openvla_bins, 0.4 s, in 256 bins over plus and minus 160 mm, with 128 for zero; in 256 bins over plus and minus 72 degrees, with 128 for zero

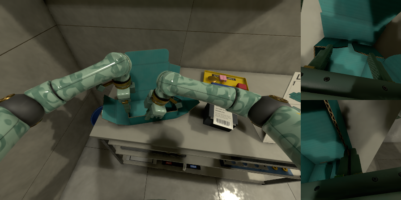R -14 77 534, -38 64 67, 16 75 -64, 3. L -109 13 555, -1 63 77, -15 -77 62, 78. Base. Head -2 50. Camera 513, 0 -64 -76

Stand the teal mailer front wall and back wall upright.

128 128 128 128 128 129 55 128 128 128 128 128 128 182 128 128 128 128 128
